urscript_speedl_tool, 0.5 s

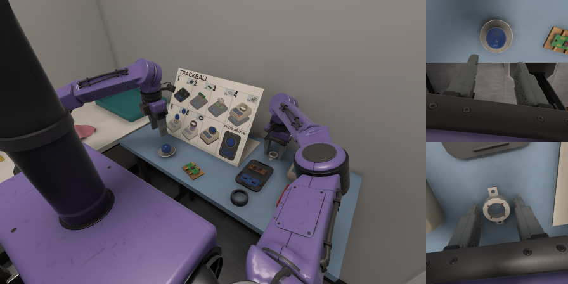R 232 530 610, 1 100 0, -79 0 62, 50. L -211 417 629, 0 100 0, 67 0 -74, 54. Base. Camera 1348, -1 61 79, 100 2 0

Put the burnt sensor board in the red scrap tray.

speedl(in_tool([0.106, -0.045, -0.101, 0.00, 0.00, 0.00]), a=5) # right
rq_move(54) # right
speedl(in_tool([0.000, 0.000, 0.000, 0.00, 0.00, 0.00]), a=5) # left
rq_move(109) # left
set_base([0.000, 0.000, 0.000])
